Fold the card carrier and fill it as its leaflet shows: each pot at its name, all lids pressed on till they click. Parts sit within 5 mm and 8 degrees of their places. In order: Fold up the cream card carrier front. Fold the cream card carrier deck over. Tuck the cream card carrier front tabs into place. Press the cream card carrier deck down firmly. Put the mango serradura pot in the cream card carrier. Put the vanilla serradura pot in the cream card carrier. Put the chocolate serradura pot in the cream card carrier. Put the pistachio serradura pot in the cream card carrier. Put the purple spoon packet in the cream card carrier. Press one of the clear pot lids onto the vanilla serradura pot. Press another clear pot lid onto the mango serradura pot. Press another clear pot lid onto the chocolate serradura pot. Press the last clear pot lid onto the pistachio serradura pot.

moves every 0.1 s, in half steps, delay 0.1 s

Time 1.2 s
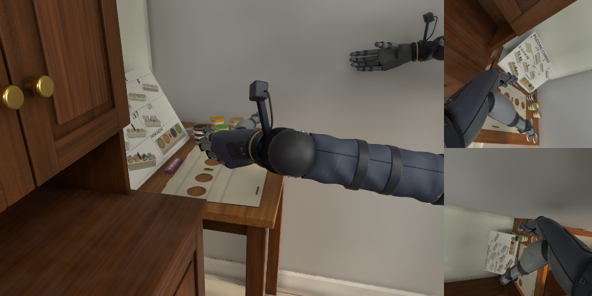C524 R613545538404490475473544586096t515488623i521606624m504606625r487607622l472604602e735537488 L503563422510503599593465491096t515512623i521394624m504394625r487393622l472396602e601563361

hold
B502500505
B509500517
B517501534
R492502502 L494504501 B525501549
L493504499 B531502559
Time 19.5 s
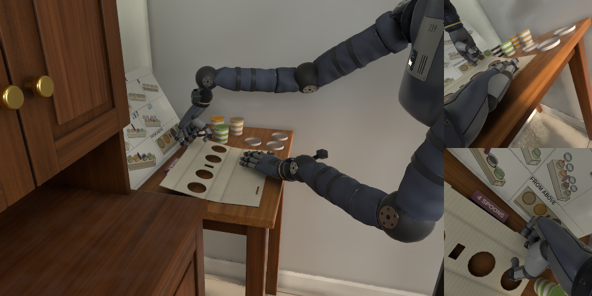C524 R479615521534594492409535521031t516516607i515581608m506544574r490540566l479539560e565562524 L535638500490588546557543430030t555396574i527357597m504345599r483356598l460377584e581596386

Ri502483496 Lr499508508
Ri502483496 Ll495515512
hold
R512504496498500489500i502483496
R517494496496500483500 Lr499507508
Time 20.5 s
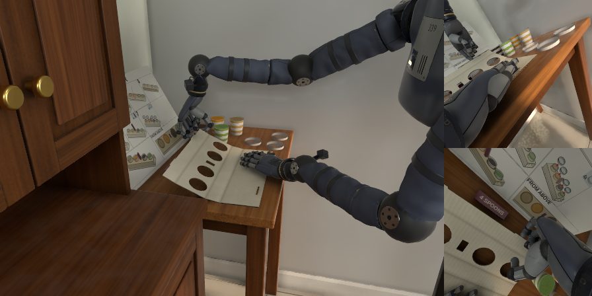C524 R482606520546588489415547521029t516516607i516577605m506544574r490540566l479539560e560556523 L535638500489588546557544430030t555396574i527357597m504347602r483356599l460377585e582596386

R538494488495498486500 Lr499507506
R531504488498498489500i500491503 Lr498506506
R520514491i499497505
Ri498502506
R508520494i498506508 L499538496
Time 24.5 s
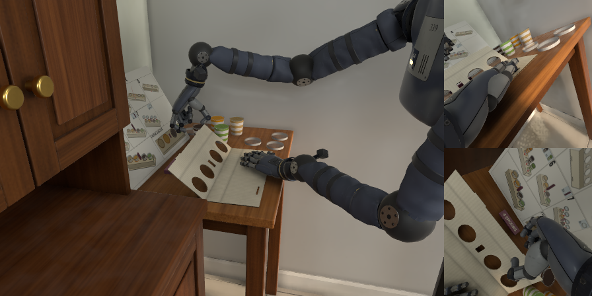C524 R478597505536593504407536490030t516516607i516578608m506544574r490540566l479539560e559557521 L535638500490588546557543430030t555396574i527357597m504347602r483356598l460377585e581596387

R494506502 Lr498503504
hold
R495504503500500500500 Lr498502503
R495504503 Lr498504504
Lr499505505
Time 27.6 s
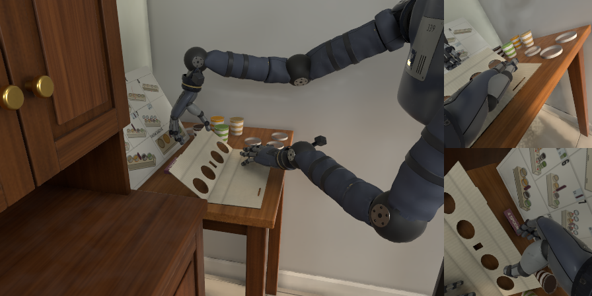C524 R478601506541591507410541486067t515508625i521589626m504591625r488592622l473592608e558556519 L536631499497591542560536428030t555396574i527357597m504347602r483357601l457393599e577595385

R506512501502496492500t500493499i500503500m500501500l500498501 L477480463488486496500l502498499e499502484
R503512501503496493500l500499500 L469470448484480499500r500499498l504493496e503502483
R504510499501496494500 L463464443482476498500l504488492
R507508503501496494500 L457462445480476499500l502489491
R506506501l500499501 L446466464483478500500r500499498l500492493
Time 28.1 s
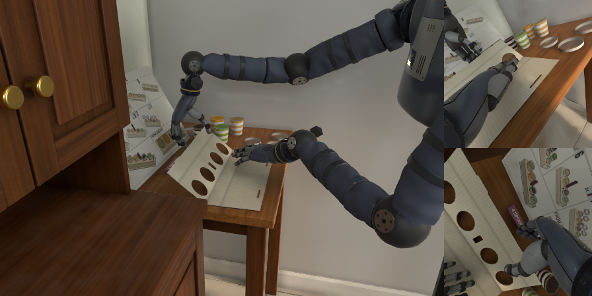C524 R480604507547588509414547483072t515504625i521591626m504591625r488592622l473592608e556554517 L528624486492595529572525435030t556396574i527357597m504347602r483356599l461385594e577595382

L433474488486482497500l499496496
R500504500l500499501 L427482507489488498500l499496495
Rl500501500 L433492515492490498500e438470530
R496518501 L444508514494494499500e442470518
R488542504 L454526510e458476510
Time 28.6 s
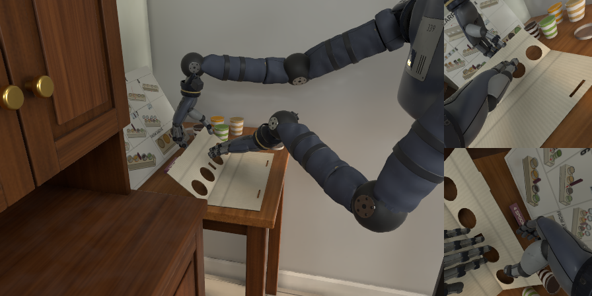C524 R480605507547588510414548483073t515503625i521591626m504591625r488592622l472591608e556555517 L510619485491598517580518443030t556396574i527357597m504347602r483358601l460378586e564589389

R487556502 L466540507e469482504
R494560502 L472548505e480488502
R500544500 L481550504e492494506
R501520502 L491546504e496496505
L497546502m500500499r499498497e491494501
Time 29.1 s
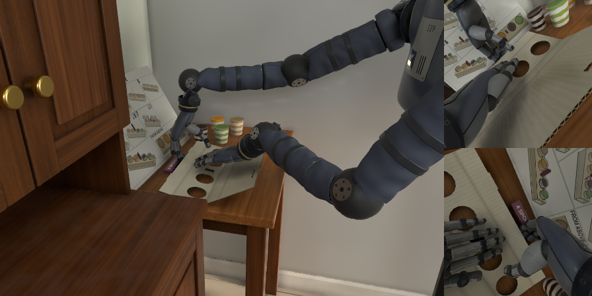C524 R478616507546588510414547483073t515503625i520593626m504588625r488589622l472592608e554555512 L502630487491598517581518443030t556396574i527357597m504346602r483356600l460377585e559586391

R503512501i501496500m499503500 L497550499r499499498e491496501
R503504501i502494500r499502500 L496546498m501502503r499499499e496498505
R506494501i502493500m499503500r499503500 L496536498m501502503e497498507
R511484498i502491500r500501500 Lr499502502e493494507
R517478496i502488501 Li500501501m500505506r499502502
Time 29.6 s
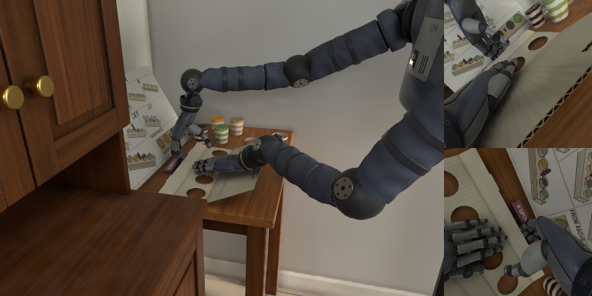C524 R479616507546588510413547484079t515503625i520599624m503594625r487592622l472592608e556556514 L502635487485597520580524444033t556396574i527355595m504341595r483351592l460377584e560586390

R523476491i502484502r500499500 Lm500506507r499503503
R529480490i502480502m501495500r500499500 Li499502502m500506508r499504503
R534486489i503478502m501494500 Li499502503m499509511r498504504
R535492488i503476502m501493500 Li499503503m499510511r498504503l499501501
R535494488i503475502m501493500 Lm498509510r498506505
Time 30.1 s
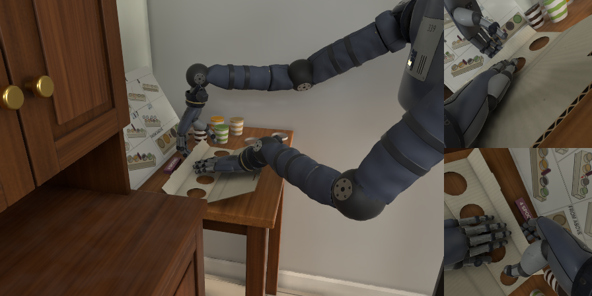C524 R484612506546588510413547485080t515503624i519601623m503595625r487591622l472592608e561561520 L502636488485597521579524444033t556396574i527355596m506342597r482352593l460377585e560586390

R537496487i503473502m502492500 Lm497510511r499507506l500500501
R534500489i504471502m502491500 Lm496508510r499504504
Ri504469501m502491500 Li499502502m495508510r500503504
Ri504470501m501493500 Lm494508509l500499499
Ri503470500 Li500499500r501503504l500499498
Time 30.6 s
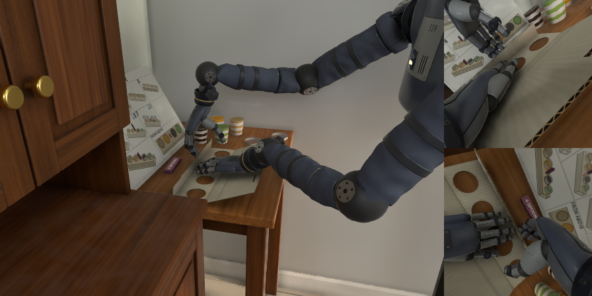C524 R489611505545589510413546485076t515503624i520596624m505590625r487591622l472592608e565564522 L503635487484596522579526444029t556396574i526358598m509347602r481356596l460377586e561587389

Ri503470500 Lm493506506r501500501
Ri502471499 Li501498498m492506506r501500501
Ri502470499m500498500 Lr501502503l500499499
Ri502470498 Lm491506506r501501502
R502504496t500506500i501489501r500494500l500491501 Lr502501502
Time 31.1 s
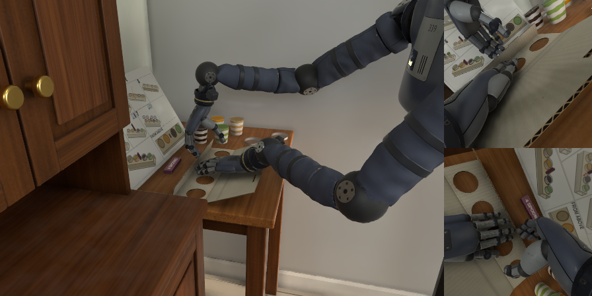C524 R489611505545589510413546485073t515503624i521593625m505588625r487591622l472592608e565564522 L503635488484596522579526444029t556396574i527357597m509348603r481356598l460378586e561587389

R483504500t500511500i500497501m499500500r500488500l500486501 Lm490506505r502502503l499499498
R463502503t500511500i500499500r500488500l500486501 L489524495490498482500m489506505r502502503
R447494508497496499500t500511500i501499500r500488500l500489500 Lm489506506
R445480509496498505500t500510500i501500500r500488500l500488500 Lm488508508r502503504l500499499
R457456508496498515500t500509500r500488500l500489500 Lm489508508r502504505
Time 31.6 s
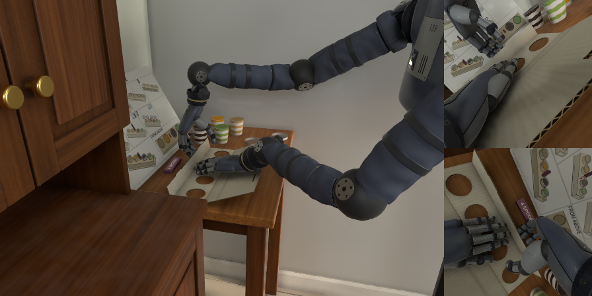C524 R481610506546588509413547483060t515516625i521593625m504587625r487577622l472575609e557556517 L502635488485597521579524444031t556396574i527356596m505345600r482354596l460378587e560586390

R474446511496502519500t500509500r500487500l500488500 L497514492m491508508r502505506
R488454521495512518500t500510500r500489500l500494500 L500496493
R495468528495520513500t500510500r500494500l500495500e523504537 L503478493m493508509
R502476530495526511500i500499500r500499500l500502500 L507462493m495508509
R507478532495530511500t500506498i500493501m500495500r500523500l501523500 L514450493m499506506r500501501
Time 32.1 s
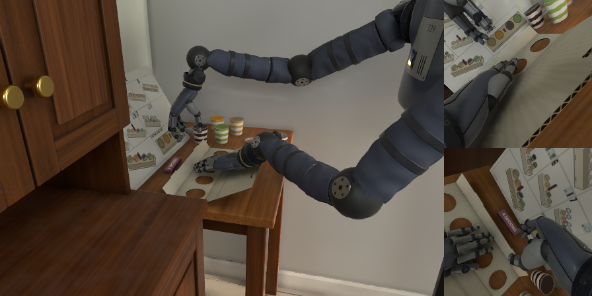C524 R476599511533594502406533491046t515530625i521594625m504587625r487561622l472562609e561557525 L502632487489598518580520444028t556396574i527356596m497350605r484358601l460377585e558585389

R510482532494532509500t499500500i500498500m500498500r500516500l500515501 L524446496m504499499r499499499
R509484535494530509500t500503500i500491500m500491500r500494499l501494499 L530452494m507495495r499497496
R507486534494528509500t500500501i500491500m500488500r500486499l500494499 L535462491m507493493
R505488528496524508500t500502500i500489500m500488500r500487499l501495499 L535474495e504504485
R502490520496518505500t500501500i500489500m500487500r500494500l500494499 L535490505504504499500r500499499
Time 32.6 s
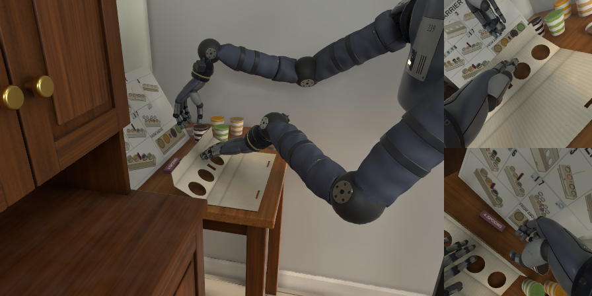C524 R477594519523597489404524516031t515534625i521583626m504576626r487563622l472568610e568560531 L510620485491598518581518444029t556396574i527356596m503348603r482356598l460377585e559586386

R499494513498512504500i500488500m500487500l500494499 L536506517508510502500
Ri500487500m500487500l500494500 L545516527511514502500
R499500503500502500500i500487500m500494500l501497500 L554518533516516501500
Rt500502499i500491499m500498499r500501500l500499500 L560520534517516500500
Rt502519493i500491497m501495497r501500500l500498500 L560520534516516501500
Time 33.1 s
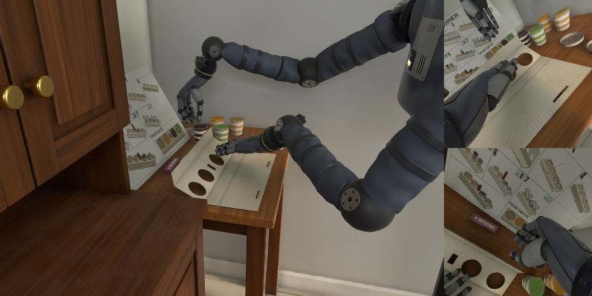C524 R477593522520597486405522523013t515535624i521565626m504560626r487559622l472562609e568560531 L522622491492596528574525438030t556396574i527356596m504347602r482355597l460377585e565590384

Rt499500500i500495500m500498500 L558520535516516501500
Rt501508497i500494498m500497499 L553518531516514501500
Rt501512495i499491497m500496499 L541514525513512501500
Rt500494502i500500501m500501501 L529510517508508502500
Rr499500500 L515506507
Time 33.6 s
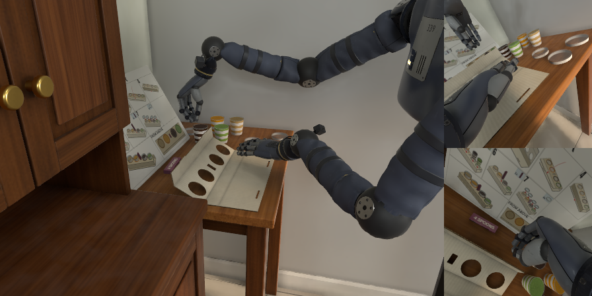C524 R477593522520597486405522523000t516547621i521556623m504555624r488559622l472561609e568560531 L536626500495591541565534432030t556396574i527356596m504347602r483355598l460377585e571593384

L504502502502502499500
Rm500501500
hold
Rt500499500
hold
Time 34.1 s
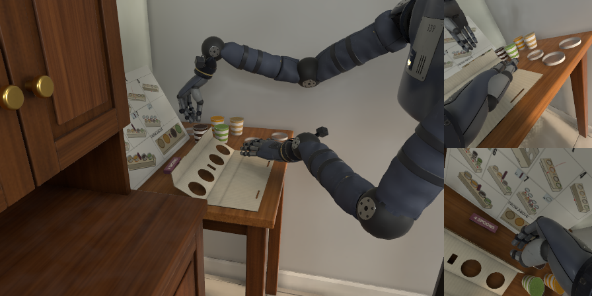C524 R477593522520597486405522523008t515536624i521558626m504558625r487559622l472561609e568560531 L537627500496591542565534432030t556396574i527356596m504347602r483355598l460377585e571593384

R503498498
R505496497
R503496498
R502498499
hold
hold
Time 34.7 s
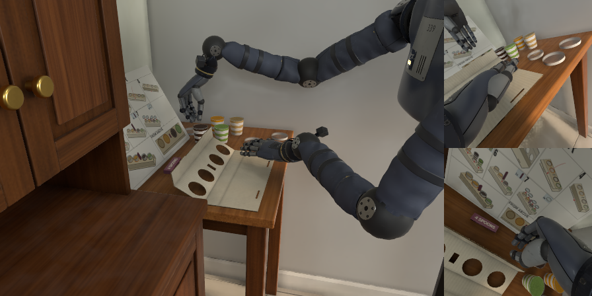C524 R478593521520597486405522523008t515535624i521558626m504558625r487559622l472561609e569560532 L537627500496591542565534432030t556396574i527356596m504347602r483355598l460377585e571592384

L501508484500506500500
L504516471500512500500
L503526466500514500500
L503534469500514500500
L502546479
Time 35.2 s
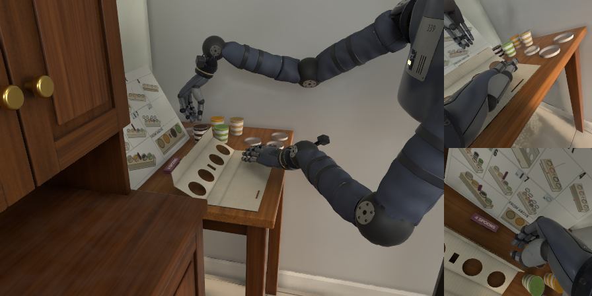C524 R478593521520597486405522523008t515535624i521558626m504558625r487559622l472561609e569560532 L537632494500591542558534426030t556396574i527356596m504347602r483355598l460377585e567591377

L503552493
L503548501
L501550497499500498500l500503503
L501544497l499505505
Lm500503504r498504505l498507508
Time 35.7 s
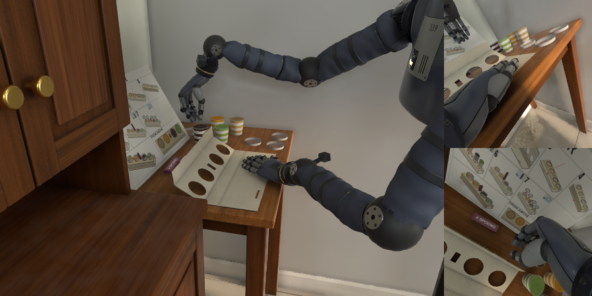C524 R479592521519597486405522523008t515535624i521558626m504558625r487559622l472561609e569560532 L537639493496589546555540427032t556396574i527356596m505343598r483350590l461371576e571593377

Ll498508510
Lm499505506r498506507l498509512
R497504502 Li499501501m499506507r498507508l498510513
R492522498499502496500 Lm499507507r498508510l497511514
R485546493498506489500 Lm500506507r498508510l497511513
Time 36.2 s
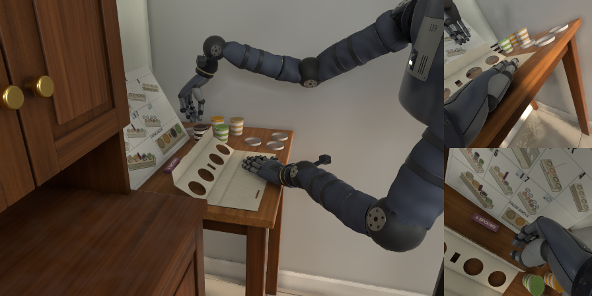C524 R478594521520597486406523524008t515535624i521558626m504558625r487559622l472561609e568560531 L537639494495589546554541427031t556396574i526357597m504344599r483351591l460372578e572593377

R483570493496506483500 Lm500507507r498508510l497511513
R487584495495504482500 Lm500505507r498509510l497510512
R493594497495502479500 Lm500506507r498510511l497511512
R500590500495500479500 Lm500507507r498510512l497512513
R515562497495500479500 Lm500507507r498510512l498513514
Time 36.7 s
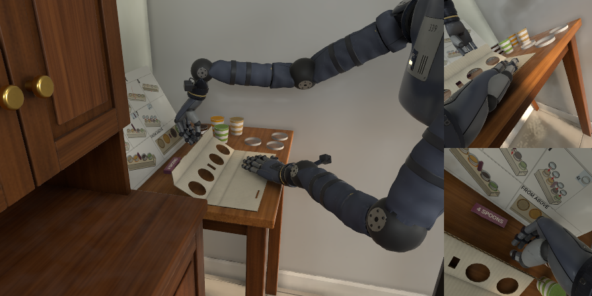C524 R477615519537591481412541525008t515535624i521558626m504558625r487559622l472561609e560559521 L537639494494588546554542427030t556396574i526357597m504346601r482352594l460373580e572593377

R530530494494500480500 Lr499511513l498513513
R539496490496500488500 Lm501506506r499512513l498514514
R545480491 Lr499513513l498515514
R549494490 Lr499514513l498515514
R551516489t499498501 Lm501505506r499513512l498515514
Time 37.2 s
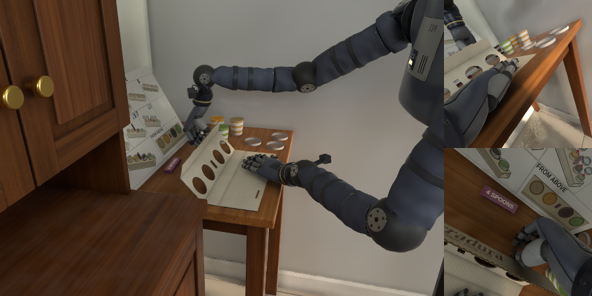C524 R488615516545587479416549524007t515537624i521558626m504558625r487559622l472561609e566564524 L537638494493588547553543427029t556396574i526357597m504348603r482355597l460376583e572593377

R547526487t499497501 Lr499511510l498515513
R545524488 Lm501504505l498515513
R544514489 Lm501503503l498515514
R542502490t500498500 Ll498515513
R542492490e539512524 Ll498516514
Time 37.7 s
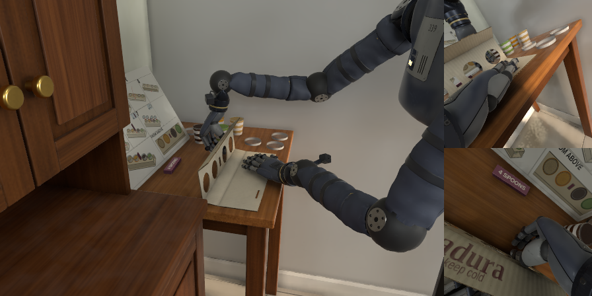C524 R500619512545587478416549524003t515540623i521558626m504558625r487559622l472561609e578572528 L537638494493588547553543427029t556396574i526357597m504349604r482355597l460376583e572593377

R544490489498500501500t500492501 Lm501502502
R545490488499500503500t499486504 Lm500501501r499511510
R547492487t499480506 Lr499511510l498517514
R549496486500498500500t499475507 Lm500500501r498511511l498517515
R547504484t499472508 Lm499500500r498509510
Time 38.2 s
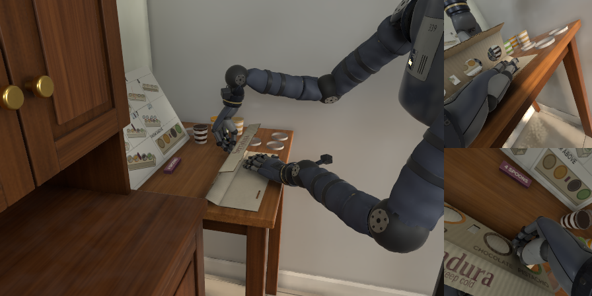C524 R510614510541589479414545525000t516550619i521560626m504562626r487559622l472561609e587575534 L537638494492588547553544427029t556396574i526357597m505348604r484357598l461377585e573594377

R537514487t499469508m500496499 Lr497509509l497517515
Rt498478506i500499499m500499500 Lm499498497r496509509l496517514
R514526495498500494500t499500500i500498499m500499500 Lm500498498
Rt500516496i500496499 Lm500498497r496508508
R511526498i500496499 Lm500497496r496508507
